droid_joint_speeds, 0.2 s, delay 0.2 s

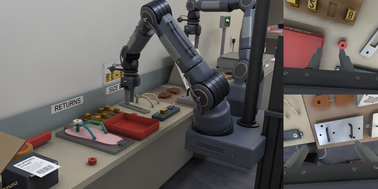R joints 18 13 13 79 -23 87 -5, 443 -364 1102, 0 0 -100, 0 -100 0, 110. L joints -10 40 5 95 -28 54 46, 488 119 893, 0 0 -100, 24 -97 0, 40. Torso joints 491. Camera -426 1311 1351, 56 -78 -27, -81 -59 4

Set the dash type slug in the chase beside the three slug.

[0.00, 0.00, 0.00, 0.00, 0.00, 0.00, 0.00, 0.00, 0.10, 0.08, -0.34, -0.35, 0.32, 0.09, 0.97, 0.64, -0.001]
